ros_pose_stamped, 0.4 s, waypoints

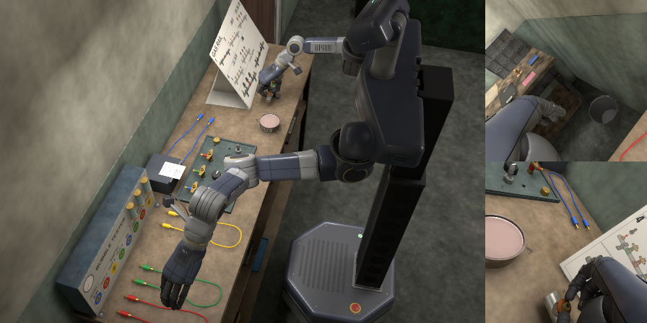R 410 -388 44, 0 0 -100, 88 48 0, 6, tips 18 31 106, 18 61 108, 6 44 67, -10 41 60, -21 40 54. L 451 609 341, 0 -1 -100, -41 -91 1, 96, tips 15 12 123, 21 -106 124, 4 -106 125, -13 -107 122, -28 -104 102. Base. Camera 166 1071 1428, 16 -61 -78, -98 -21 -3
right_pose: {position: {x: 0.4103, y: -0.3882, z: 0.0445}, orientation: {x: -0.509, y: -0.861, z: 0.001, w: 0.000}}
right_gripper: {position: 0.0062}
right_thumb: {thumb_x: 0.0175, thumb_y: 0.0309, thumb_z: 0.1062}
right_index: {index_x: 0.0180, index_y: 0.0607, index_z: 0.1077}
right_middle: {middle_x: 0.0064, middle_y: 0.0436, middle_z: 0.0669}
right_ring: {ring_x: -0.0103, ring_y: 0.0414, ring_z: 0.0597}
right_little: {little_x: -0.0215, little_y: 0.0402, little_z: 0.0539}
left_pose: {position: {x: 0.4513, y: 0.6092, z: 0.3413}, orientation: {x: 0.978, y: -0.209, z: 0.000, w: 0.003}}
left_gripper: {position: 0.0960}
left_thumb: {thumb_x: 0.0151, thumb_y: 0.0120, thumb_z: 0.1231}
left_index: {index_x: 0.0211, index_y: -0.1057, index_z: 0.1242}
left_middle: {middle_x: 0.0040, middle_y: -0.1062, middle_z: 0.1253}
left_ring: {ring_x: -0.0125, ring_y: -0.1069, ring_z: 0.1215}
left_little: {little_x: -0.0281, little_y: -0.1044, little_z: 0.1022}
base: {forward: 0.0000, left: 0.0000, turn_left: 0.000}

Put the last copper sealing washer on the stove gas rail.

right_pose: {position: {x: 0.4103, y: -0.3883, z: 0.0446}, orientation: {x: -0.509, y: -0.861, z: 0.001, w: 0.000}}
right_gripper: {position: 0.0064}
right_thumb: {thumb_x: 0.0180, thumb_y: 0.0299, thumb_z: 0.1062}
right_index: {index_x: 0.0180, index_y: 0.0611, index_z: 0.1077}
right_middle: {middle_x: 0.0064, middle_y: 0.0436, middle_z: 0.0662}
right_ring: {ring_x: -0.0104, ring_y: 0.0414, ring_z: 0.0600}
right_little: {little_x: -0.0211, little_y: 0.0405, little_z: 0.0536}
left_pose: {position: {x: 0.4511, y: 0.6091, z: 0.3414}, orientation: {x: 0.978, y: -0.209, z: 0.000, w: 0.003}}
base: {forward: -0.0001, left: 0.0001, turn_left: 0.000}
